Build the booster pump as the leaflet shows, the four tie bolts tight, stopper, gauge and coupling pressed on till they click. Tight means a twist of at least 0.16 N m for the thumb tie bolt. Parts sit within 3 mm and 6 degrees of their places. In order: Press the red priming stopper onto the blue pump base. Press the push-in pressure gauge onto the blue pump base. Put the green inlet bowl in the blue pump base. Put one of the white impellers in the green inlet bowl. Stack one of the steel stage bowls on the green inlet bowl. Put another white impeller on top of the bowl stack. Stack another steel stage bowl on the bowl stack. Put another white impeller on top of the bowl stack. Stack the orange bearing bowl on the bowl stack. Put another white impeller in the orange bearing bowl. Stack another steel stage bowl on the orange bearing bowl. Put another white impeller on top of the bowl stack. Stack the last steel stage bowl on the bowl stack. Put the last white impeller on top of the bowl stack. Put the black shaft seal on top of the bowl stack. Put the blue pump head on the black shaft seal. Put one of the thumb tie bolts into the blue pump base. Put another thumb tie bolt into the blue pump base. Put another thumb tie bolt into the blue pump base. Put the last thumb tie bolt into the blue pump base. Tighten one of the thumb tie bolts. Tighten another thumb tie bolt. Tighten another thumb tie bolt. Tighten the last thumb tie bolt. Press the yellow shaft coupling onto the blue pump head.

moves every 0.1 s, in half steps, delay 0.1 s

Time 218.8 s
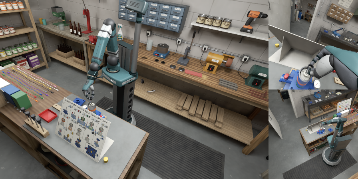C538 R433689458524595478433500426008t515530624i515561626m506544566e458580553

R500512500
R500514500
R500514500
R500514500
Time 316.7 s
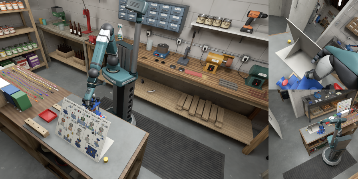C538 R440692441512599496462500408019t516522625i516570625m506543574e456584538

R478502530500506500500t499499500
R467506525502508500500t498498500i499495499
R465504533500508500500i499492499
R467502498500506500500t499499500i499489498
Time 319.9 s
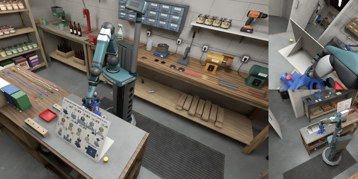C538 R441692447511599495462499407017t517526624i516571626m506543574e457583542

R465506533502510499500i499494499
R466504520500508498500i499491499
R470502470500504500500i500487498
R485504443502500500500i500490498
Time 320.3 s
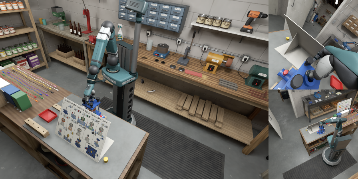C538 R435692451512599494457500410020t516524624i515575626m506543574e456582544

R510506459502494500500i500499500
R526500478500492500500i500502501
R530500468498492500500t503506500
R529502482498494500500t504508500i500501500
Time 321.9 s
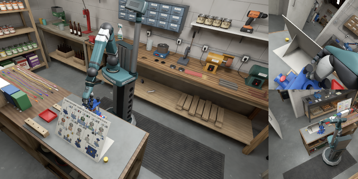C538 R436692443512599495459501409022t511519624i515568625m506543574e455584538

R527502531498496500500t505511499
R512500559498500500500t502508499
R487500542500504500500t499501500
R472504522502508500500t498498500
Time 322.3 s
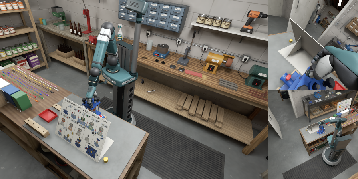C538 R441692447512599495462499408016t517526624i516571625m506543574e457583541

R465506533502510499500
R466504520i499492499
R470504472500504500500i500487499
R485504443500500500500i500489499
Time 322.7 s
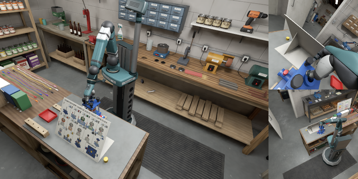C538 R435692451511599494457500410020t515524624i515575626m506543574e456582544

R510504459500496500500i500498500
R526500478500492500500i500502500
R530502468500492500500t506506500i500503500
R529504482500494500500t507508500
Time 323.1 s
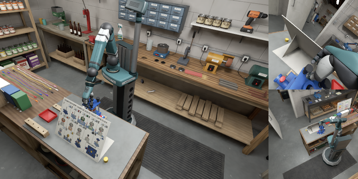C538 R436692443512599495459500409022t510518624i515568625m506543574e455584538

R527502531498496500500t506512499
R514500559498500500500t502508499
R489500543498504500500t499501500
R470504521500508500500t498498500
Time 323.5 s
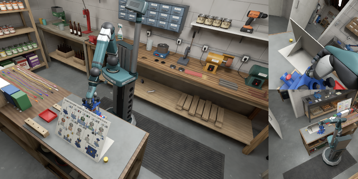C538 R441692447512599495462500408016t517526624i516571625m506543574e457583541

R463506532502510499500
R466502520502508499500t499498500i499492499
R470502472i500487499
R483504442i500490499
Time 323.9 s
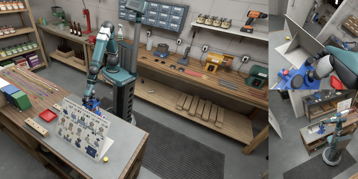C538 R436692451512599494457500410020t515524624i515575626m506543574e456582544

R508506459500494500500i500498500
R528500478498492501500i500502500
R530500470498492501500t505506500
R517504480500496500500t506508500
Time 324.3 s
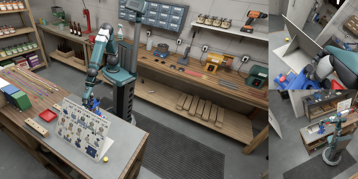C538 R436693443511599495460500409023t510518624i515568625m506543574e455584538

R500506518500502500500t506512499
R490504541498504500500t502512498
R492502531t499506499
Rt498504499
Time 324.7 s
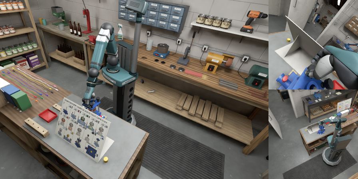C538 R438693445511599495460500408016t518525624i515569625m506543574e456584539

Rt498498500
Rt498496500
Ri500496500
R500504500t499498501
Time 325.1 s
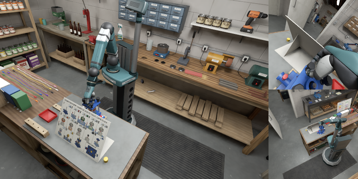C538 R437693446511599495460500409016t516526624i515569625m506543574e456583540

Rt500499501i500496500
Rt500501500i500499500
Rt500506499i500495499m500500498
Rt501510498i501491498m501500497
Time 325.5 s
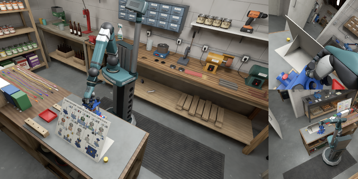C538 R437693446511599495460500409016t515524624i515567626m506543574e456583540

Ri501491497m501500497
Rt500509498i501489497m500500497
Rm500500497
Rm500500497
Rm500500497
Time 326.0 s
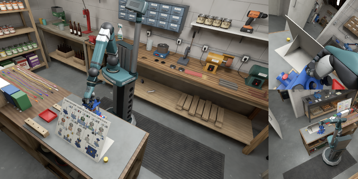C538 R437693446511599495460500409011t515528624i515566625m506543570e456583540

Rt501508498m500500497
hold
Rm500500497
hold
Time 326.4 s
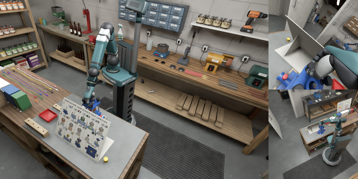C538 R437693446511599495460500408011t515528624i515566625m507543566e456583540

hold
Rm500501499
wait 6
Rt501505499i501495499m500500501
Rt500496500i500504500m500500502
Rt498495500i501505500m500500503
Rt493497500i507502500m500500503
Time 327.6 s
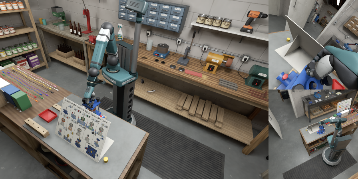C538 R437693446511599495460500408013t515528624i515567625m507544564e456583540

Rt487502500i513498500
Rt485506500i515494500m500500502
Rt490508500i510492500
Rt498509500i502491499m500500502
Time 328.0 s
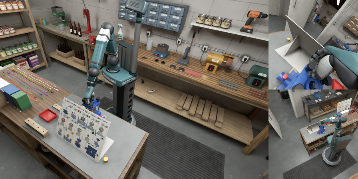C538 R437693446511599495460500408014t503527624i528567625m507544567e456583540

Rt505511499i495489498
Rt509512499i493488497
Rt510507500i495492498
Rt510507499i495493497m500500501
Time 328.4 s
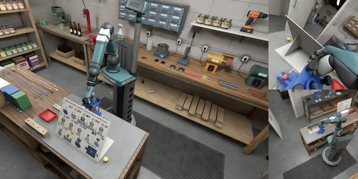C538 R438693446511599495460500408002t501535624i529559625m507544569e456583540

Rt510507499i494493497
Rt511507498i493493497
Rt513507498i493493497
Rt513508497i493492496
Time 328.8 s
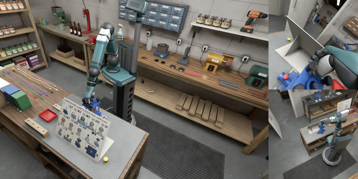C538 R438693446511599495460500408006t503532624i525561625m507544570e456583540

Rt513509497i494492497
Rt512510497i494491497
Rt511511497
Rt507499500i497502500
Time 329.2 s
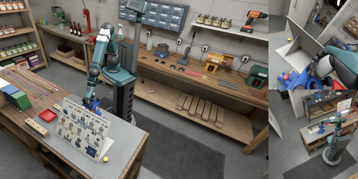C538 R438693446511599495460500408011t510529624i517565625m507544570e456583540

Rt505496500i498505500
Rt504496500i500505500
Rt496497500i504502500
Rt489501500i510499500
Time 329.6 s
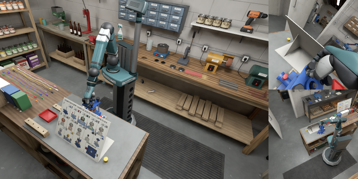C538 R437693446511599495460500408017t515525624i515570625m507544570e456583540

Rt485505500i514495500
Rt487508500i513493500
Rt495509500i506492499
Rt503511499i498490498
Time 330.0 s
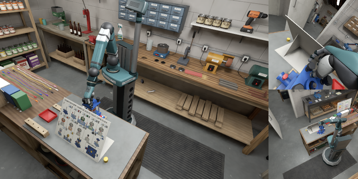C538 R437693446511599495460500409010t499530624i531564626m507544570e456583540

Rt508512499i493488497
Rt510507499
Rt510506499
Rt510506499i495493497
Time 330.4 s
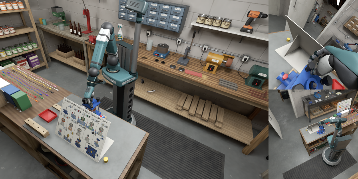C538 R438693446511599495460500408002t501535624i529560625m507544570e456583540

Rt511506499i494493497
Rt512506498i493493496
Rt514507498i493493497
Rt515507498i493493497
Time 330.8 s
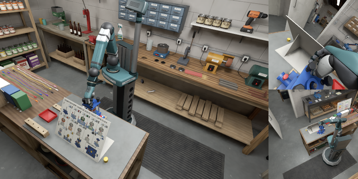C538 R438693446511599495460500408005t501533623i524561625m507544570e456583540

Rt517508498i494492497
Ri495491497
Rt508511497i497491497
Rt503505499i498496499
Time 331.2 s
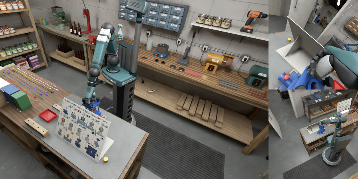C538 R439693445511599495460500408008t515531623i517563625m507544570e456583540

Rt500496500i498504500
Rt501493500i498507500
R488502505t500494500
hold
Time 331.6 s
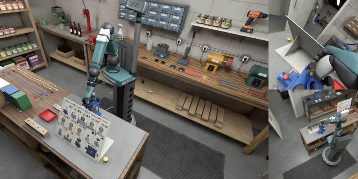C538 R438693446511599495460500408016t515526623i515569625m507544570e456583540

R500502500
hold
hold
R500502500t500499501m500500502
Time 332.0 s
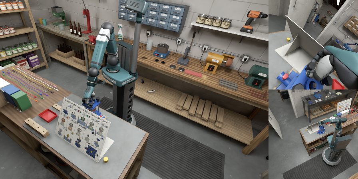C538 R437693446511599495460500409018t515524624i515570625m507544570e456583540

Ri500500501
Rt500497501i500503501m500500502
R500484502i500502500m499500502
R500462502t500498500
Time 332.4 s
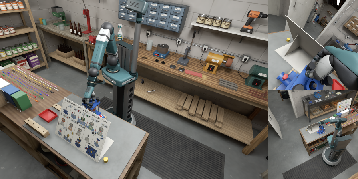C538 R438693446511599495460500408021t515522625i515572626m507544572e456583540

R515458524501496502500m500500502
R534472556501490504500
R543494575503488505500
R542512572503488505500
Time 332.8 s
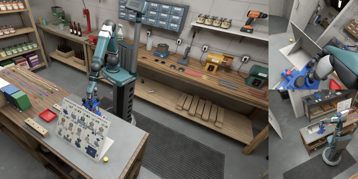C538 R442686454510599495464499407023t515521625i515573625m506544574e459580549

R530528547503490503500
R514536520
R503530503
hold
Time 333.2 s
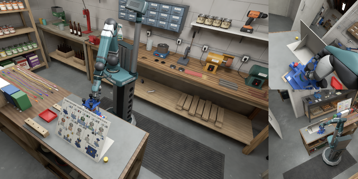C538 R446691462508600497469500405023t515521625i515573625m506544574e461579555

R500504500
hold
Rt500503500i500498500
R502502507
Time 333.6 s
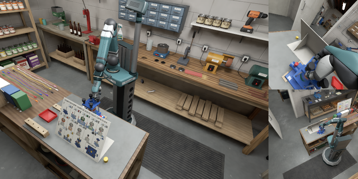C538 R446692462508600498469500405023t515521625i515573625m506544574e460579554

R503500519t500502500i500499500
R495498530500504500500t500503500i500498500
R481502536500508500500t501506499i501492499m500500498
R474502506t501510498i502484498m500500497
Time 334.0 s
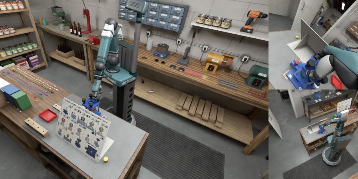C538 R446691466508600497467500405022t515524624i515578626m506544574e461579557

R478502457i502483497m500500497
R496504441500498500500t499495501i500498500m500499500
R521504466500492500500m500500502
R534502480500490500500t504498500
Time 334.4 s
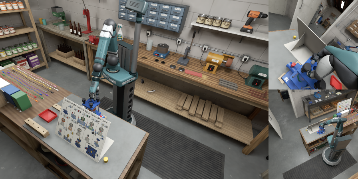C538 R443691460508600498467500406018t510522624i516566625m507543572e460580552

R536502470500490500500t507502500m500500502
R528504495498494500500t508506500
R522502545t506510499
R504500559498502500500t502506499
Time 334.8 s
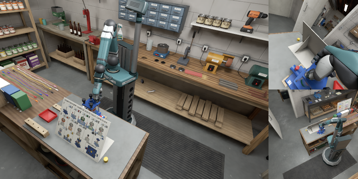C538 R450692458508600498472500404021t516521625i515570625m507543574e460580550

R481500534500506500500t499502500
R467506519502510500500t497500500
R462506530502512500500t498499500i499493499
R467504510i499491499
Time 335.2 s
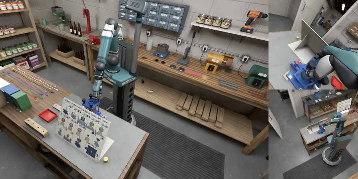C538 R446691465508600497468499405021t516525624i515578626m507543574e461579557

R475502459i500488498
R494504441502498500500i501491498
R519504466500494500500i500499500
R533500481498492500500i500502501
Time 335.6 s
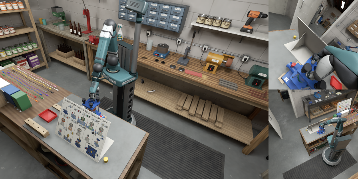C538 R443692459508600498467501406021t511519624i515566624m507543574e460580552

R534502471498490500500t505506500i500503501
R528504495t506508500
R522502545500496500500t504512499
R504500559500502500500
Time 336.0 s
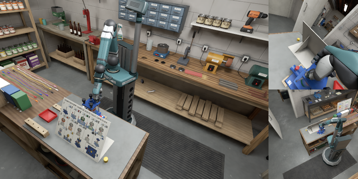C538 R450692458508600498472500404019t516522625i515569625m507543574e460580550

R481500534500506500500t500501500
R467506519500510500500t498498500
R462506530500512500500i499493499
R467504510t499498500i499491498
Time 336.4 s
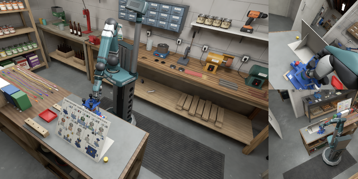C538 R446692465508600496468499405021t516525624i515578626m507543574e461579557

R475502459i500488498
R494504441502498500500i501491498
R519504466502494500500i500499500
R533500481500490500500i500502501
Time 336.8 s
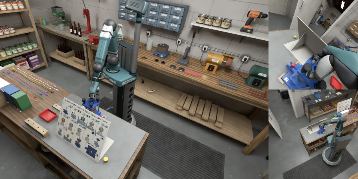C538 R443692459508600498467501406021t511519624i515566624m507543574e460580552

R534502471498490500500t506506500i500503501
R528504495t506508500
R522502543t505511499
R504500559500502500500t502508499
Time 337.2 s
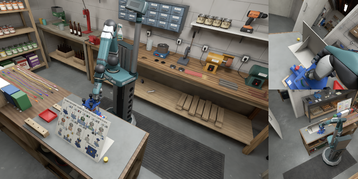C538 R450692458508600498472500404019t516523625i515569625m507543574e460580550

R481500534500506500500t499501500
R467506519502510500500t498498500
R461506532502512500500i499493499
R467504510i499491499
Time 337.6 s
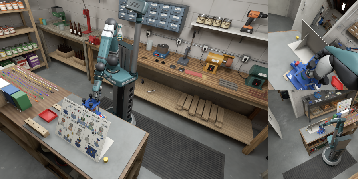C538 R446692465508600497468500405021t516525624i515578626m507543574e461579557

R475502459i500488499
R495504439500498500500i501491499
R519504466500494500500i500499500
R533500481498490500500i500502500
